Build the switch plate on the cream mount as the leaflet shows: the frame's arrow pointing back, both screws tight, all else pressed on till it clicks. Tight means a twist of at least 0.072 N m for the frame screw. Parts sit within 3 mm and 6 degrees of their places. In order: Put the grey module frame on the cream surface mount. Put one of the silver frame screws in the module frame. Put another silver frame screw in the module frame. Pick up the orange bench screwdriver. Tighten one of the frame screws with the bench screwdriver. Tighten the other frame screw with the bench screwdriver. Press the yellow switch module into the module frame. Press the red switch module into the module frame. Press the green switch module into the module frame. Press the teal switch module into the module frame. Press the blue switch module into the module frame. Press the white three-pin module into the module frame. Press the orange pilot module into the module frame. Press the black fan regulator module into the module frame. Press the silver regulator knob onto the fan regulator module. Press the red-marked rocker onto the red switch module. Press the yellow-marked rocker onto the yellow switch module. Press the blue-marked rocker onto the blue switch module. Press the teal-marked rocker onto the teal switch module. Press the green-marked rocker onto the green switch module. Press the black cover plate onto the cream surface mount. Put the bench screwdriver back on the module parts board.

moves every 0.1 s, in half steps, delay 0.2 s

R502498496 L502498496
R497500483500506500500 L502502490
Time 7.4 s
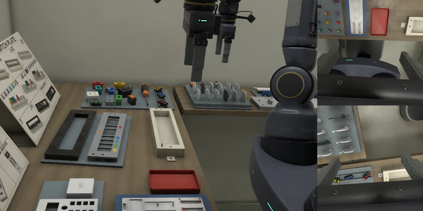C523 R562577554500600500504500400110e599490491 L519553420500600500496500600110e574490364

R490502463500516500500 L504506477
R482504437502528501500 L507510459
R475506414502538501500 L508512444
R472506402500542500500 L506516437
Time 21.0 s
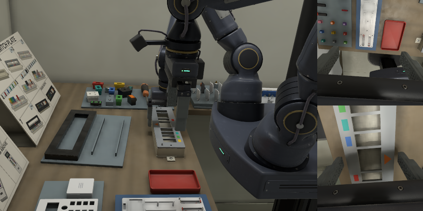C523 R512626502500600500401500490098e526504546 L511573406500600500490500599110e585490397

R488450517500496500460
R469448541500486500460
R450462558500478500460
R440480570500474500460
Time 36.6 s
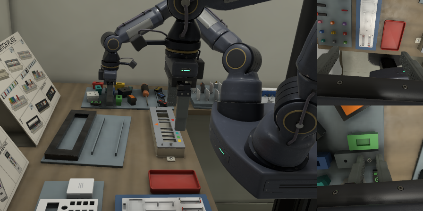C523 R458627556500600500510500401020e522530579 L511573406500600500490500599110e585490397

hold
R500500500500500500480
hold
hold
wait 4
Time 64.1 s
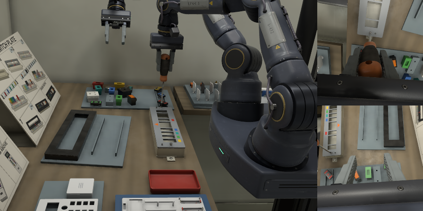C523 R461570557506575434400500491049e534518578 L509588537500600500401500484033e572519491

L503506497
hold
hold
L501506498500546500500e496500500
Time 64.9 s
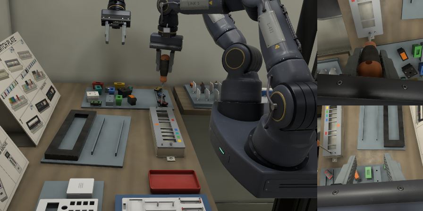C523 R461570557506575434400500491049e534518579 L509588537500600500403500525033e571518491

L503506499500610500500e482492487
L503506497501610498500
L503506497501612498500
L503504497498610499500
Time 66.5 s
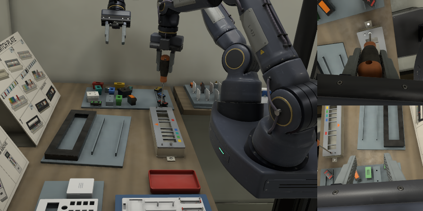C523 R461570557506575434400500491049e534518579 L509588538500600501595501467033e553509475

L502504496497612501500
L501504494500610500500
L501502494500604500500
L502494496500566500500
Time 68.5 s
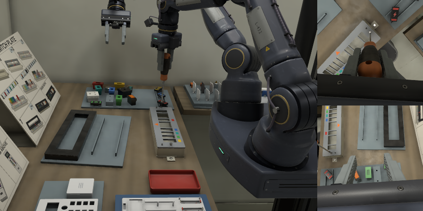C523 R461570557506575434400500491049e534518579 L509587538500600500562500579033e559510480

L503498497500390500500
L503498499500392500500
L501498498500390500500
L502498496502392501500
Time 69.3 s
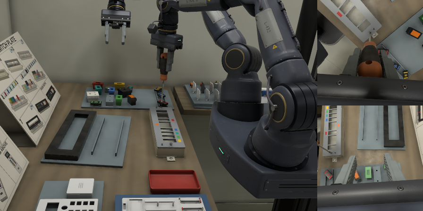C523 R461570557506575434400500491049e534518579 L508587537500600500420500559033e568515487

L502500496502398501500
L503504497500434500500
L503508497
L501508498
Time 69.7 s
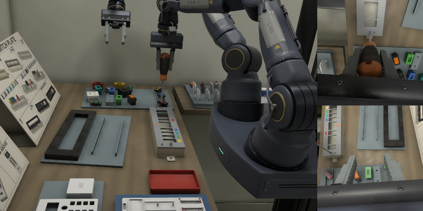C523 R461570557506575434400500491049e534518578 L509587537500600500401500488033e571518490

L501506498502500501500
hold
hold
hold
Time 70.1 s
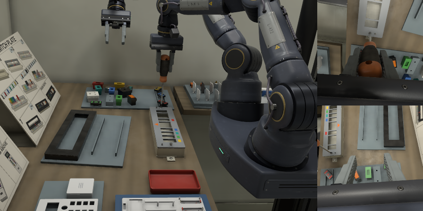C523 R461570557506575434400500491049e534518578 L509588537500600500401500484033e571519491

hold
L501500498500546500500e497500501
L501500498500590500500
L503500499500606500500
L503500499500606500500
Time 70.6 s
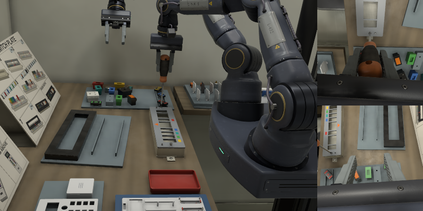C523 R461570557506575434400500491049e534518579 L508588537500600500400500507033e571518491

L503500499500608500500
L503500497500610500500
L503500497500608500500e481492485
L502500496501608498500
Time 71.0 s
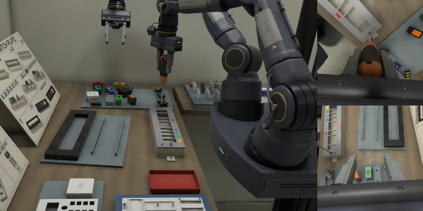C523 R461570557506575434400500491049e534518579 L508588538499600500435500576033e568515488

L503500499498608499500
L503500499498610499500
L503500497498610499500e479496488
L503500497499608497500
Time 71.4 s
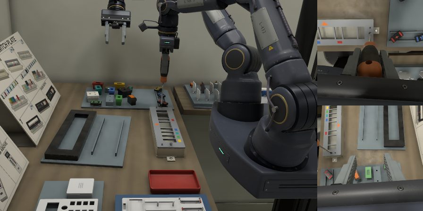C523 R461570557506575434400500491049e534518578 L509588538499600500510500599033e564512483

L503500497498608499500
L503500497498606499500
L504500495500608500500
L502500495498608499500
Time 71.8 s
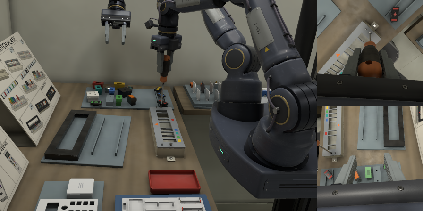C523 R461570557506575434400500491049e534518579 L509588538499600500579500562033e559511480

L502500496498610499500e478502490
L502500496498608499500
L503500497497610501500
L503500497497610501500
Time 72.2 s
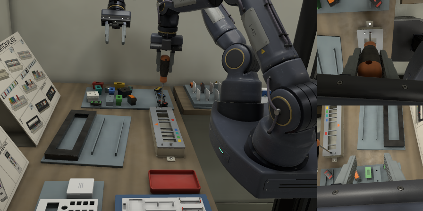C523 R461570557506575434400500491049e534518579 L509588538500600501599500487033e554510476

L502500496498610499500
L500500496498610499500
L502500495500608500500
L502498495500602500500e482504492
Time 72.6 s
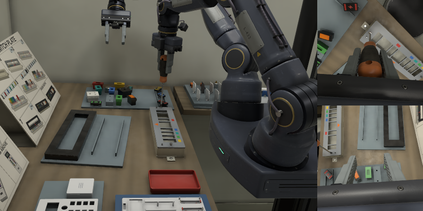C523 R461570557506575434400500491049e534518579 L509588538500600500559500419033e549510472

L502492496499562502500
L503486499497516501500
L503486499497460501500
L503494499500414500500
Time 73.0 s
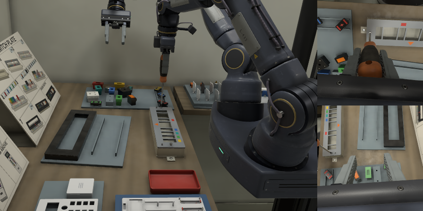C523 R461570557506575434400500491049e534518579 L509588537500600501506501400033e545510470

L503498499502394501500
L503498499502392501500
L503498499500390500500
L503498499500392500500
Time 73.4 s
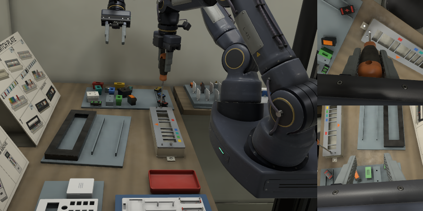C523 R461570557506575434400500491049e534518579 L509587537500600500561500421033e548509472

L503498499500392500500
L503498499500390500500e528504521
L503498499502392501500
L503498499502392501500
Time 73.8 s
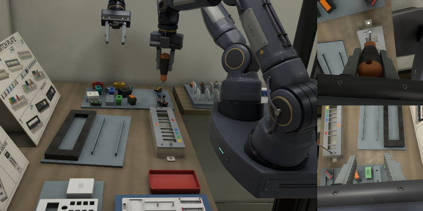C523 R461570557506575434400500491049e534518579 L509587537500600500599500490033e553509475

L501498498500392500500
L501498498500392500500
L501498498500392500500
L502498496500390500500e523512521
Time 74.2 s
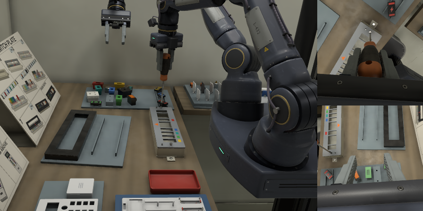C523 R461570557506575434400500491049e534518579 L509587538500600500577500564033e558510479

L503498497500392500500
L503498499500390500500
L501498498500392500500
L501498498502390501500
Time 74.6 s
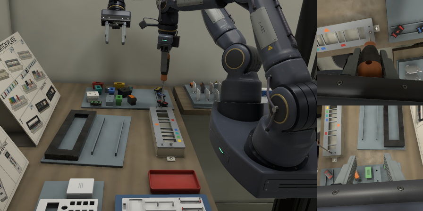C523 R461570557506575434400500491049e534518579 L509587538500600500507500600033e563512483

L502498496501392503500e521514521
L502498496499390502500
L503498497500390500500
L502498496502390501500
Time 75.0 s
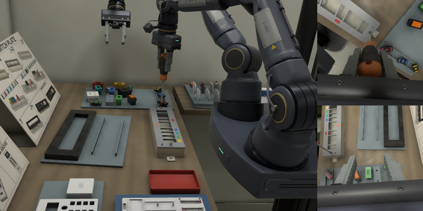C523 R461570557506575434400500491049e534518579 L508587537500600500433500574033e567514486

L503500497500394500500
L503500497500398500500e514520522
L503504499500436500500
L503508499500476500500
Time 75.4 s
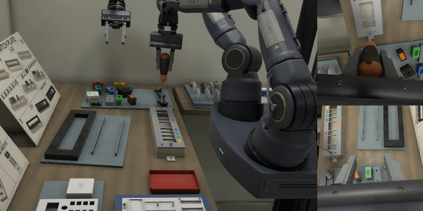C523 R461570557506575434400500491049e534518578 L509587537500600500400500503033e570517489

L502508496
L502506496
hold
hold
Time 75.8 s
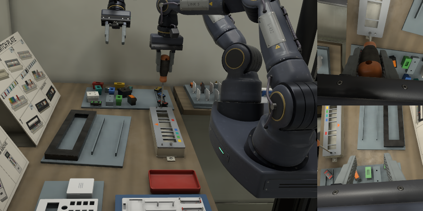C523 R461570557506575434400500491049e534518579 L509588537500600500401500484033e572519492

L501502498500544500500
L501502498500590500500
L501502498500610500500
L501502498500608500500e484490486
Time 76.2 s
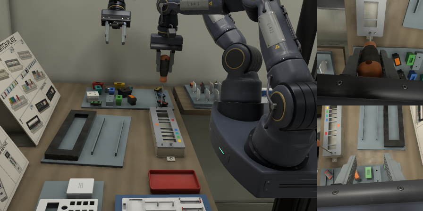C523 R461570557506575434400500491049e534518579 L509588537500600500400500505033e571518491

L503502499500610500500
L503500499500610500500
L503500497500612500500
L502500496500610500500
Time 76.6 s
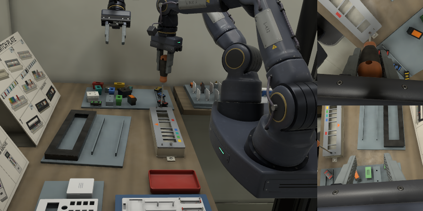C523 R461570557506575434400500491049e534518579 L508588538500600500434500575033e568515488

L502500496500610500500e480494486
L501500498498608499500
L503500499498608499500
L503500497500610500500
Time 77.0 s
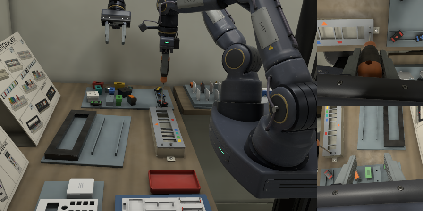C523 R461570557506575434400500491049e534518579 L508588538500600501510500600033e564512483

L503500497500610500500
L503500497498608499500
L503500497498610499500e476500489
L502500496500610500500
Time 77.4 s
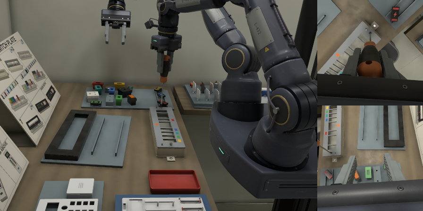C523 R461570557506575434400500491049e534518579 L509588538499600500578500562033e559510479

L502500496500608500500
L502500496498608499500
L502500496498608499500
L503500497499610502500
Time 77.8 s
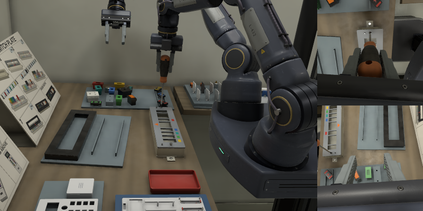C523 R461570557506575434400500491049e534518579 L509588538500600501599500487033e554510476

L504500495499610502500e481502489
L502500496500610500500
L502500496498606499500
L502498496498602499500
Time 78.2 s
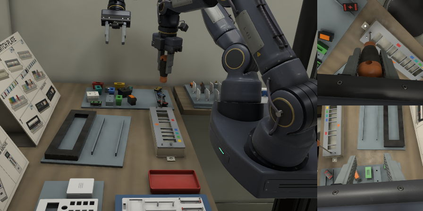C523 R461570557506575434400500491049e534518579 L509589537499600501559501419033e549509472

L502492496499564502500
L502486496500518500500
L501486498500460500500
L504494502500414500500e524498520
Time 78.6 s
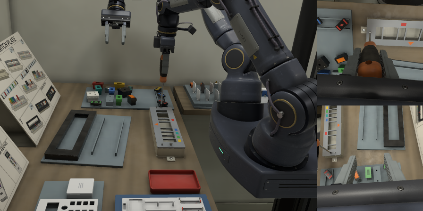C523 R461570557506575434400500491049e534518579 L509588537500600500505500400033e544510469

L504498500500396500500
L503498499499394502500
L501498498500390500500
L503498499500390500500
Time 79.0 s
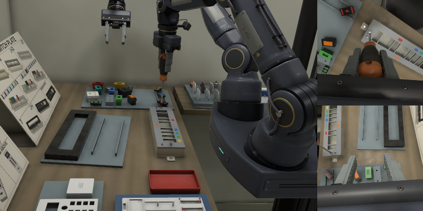C523 R461570557506575434400500491049e534518579 L509587537500600500561500420033e548509471

L503498499500392500500
L503498499500390500500
L503498499500390500500e528504521
L503498499500390500500
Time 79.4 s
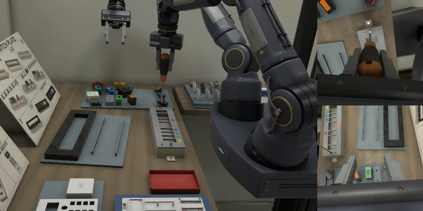C523 R461570557506575434400500491049e534518579 L509587538500600500599500489033e552509475

L503498499500390500500
L501498498500392500500
L502498496499392502500
L502498496499392502500
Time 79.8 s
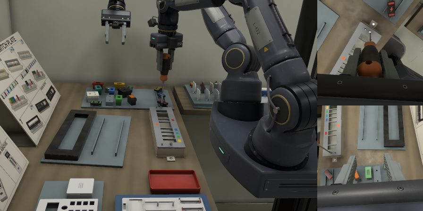C523 R461570557506575434400500491049e534518579 L509587538500600500577500564033e558510479

L501498498502392501500e523512521
L501498498502388501500
L503498497500390500500
L502498496500390500500
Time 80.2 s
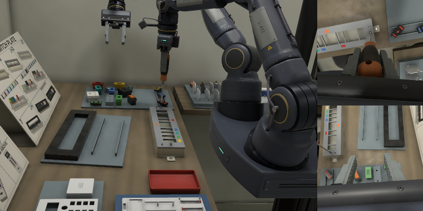C523 R461570557506575434400500491049e534518579 L508587538500600500507500600033e562512482

L501498498502390501500
L501498498500392500500
L503498497500394500500e519518522
L502498496499390502500
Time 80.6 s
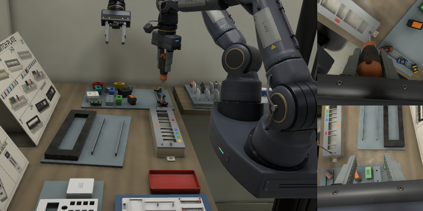C523 R461570557506575434400500491049e534518579 L508587538500600500432500574033e566514486

L503498497499390502500
L502498496502400501500
L503504499502438501500
L503510499500476500500
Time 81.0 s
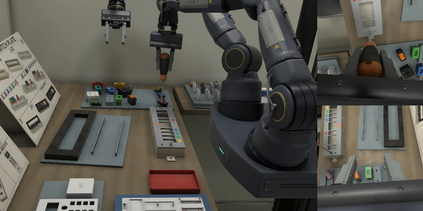C523 R461570557506575434400500491049e534518579 L508587537500600500400500503033e570517490

L501510498
L502506496
hold
hold
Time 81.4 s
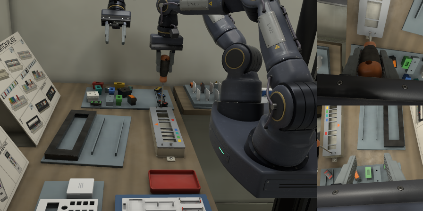C523 R461570557506575434400500491049e534518579 L509588537500600500401500484033e571518491

hold
L501502498500544500500
L501502498500590500500e488494492
L501502498500608500500
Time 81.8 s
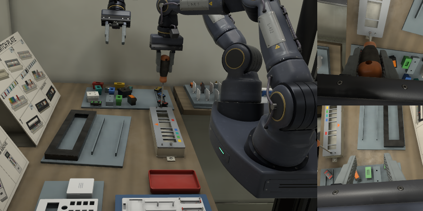C523 R461570557506575434400500491049e534518579 L509589537500600500401500487033e571518491

L503502499499612502500
L502502496500610500500
L502502496500610500500
L502502496500612500500
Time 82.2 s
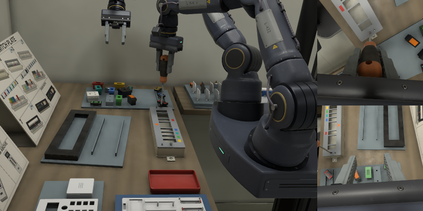C523 R461570557506575434400500491049e534518579 L509589538500600500420500561033e568516488

L503502499500612500500e480494486
L503500499500612500500
L503500497500610500500
L503500497500610500500
